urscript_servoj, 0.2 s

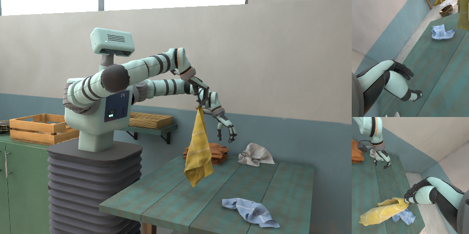R joints 103 53 -63 101 110 -89 67, 509 -36 1166, 0 0 -100, 83 56 0, 0, tips 14 41 104, 18 47 105, 3 42 105. L joints 82 71 -77 106 82 -60 64, 558 211 978, 0 -1 -100, -96 28 -1, 40, tips 13 -13 104, 18 -65 105, 3 -65 105. Torso joints 250. Base. Camera 931 -1255 1324, -39 91 -16, 92 40 3
servoj([1.8018, 0.9213, -1.0922, 1.7624, 1.9223, -1.5449, 1.1655]) # right
rq_move(255) # right
set_thumb([0.014, 0.041, 0.104]) # right
set_index([0.018, 0.047, 0.105]) # right
set_middle([0.003, 0.042, 0.105]) # right
servoj([1.4322, 1.2408, -1.3376, 1.8569, 1.4266, -1.0559, 1.1216]) # left
rq_move(129) # left
set_thumb([0.013, -0.013, 0.104]) # left
set_index([0.018, -0.065, 0.105]) # left
set_middle([0.003, -0.065, 0.105]) # left
set_torso([0.250])
set_base([0.000, 0.000, 0.0000])

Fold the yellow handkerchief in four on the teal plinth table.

set_thumb([0.014, 0.049, 0.101]) # right
set_index([0.018, 0.043, 0.103]) # right
set_middle([0.004, 0.039, 0.103]) # right
set_thumb([0.013, -0.012, 0.104]) # left
set_index([0.018, -0.066, 0.105]) # left
set_base([0.000, 0.000, -0.0003])
